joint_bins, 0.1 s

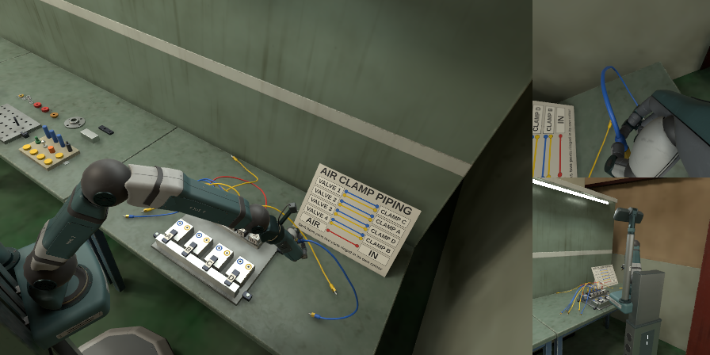R joints 27 29 94 18 100, 677 -280 311, 79 26 -56, -12 -82 -55, 1, tips 18 34 106, 19 56 108, 6 45 63. Torso joints 700. Base. Camera 164 -644 1156, 48 53 -70, 79 -60 9

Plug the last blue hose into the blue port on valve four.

122 124 143 108 121 0 128 128 128 128 128 128 128 128 128 128 128 128 128
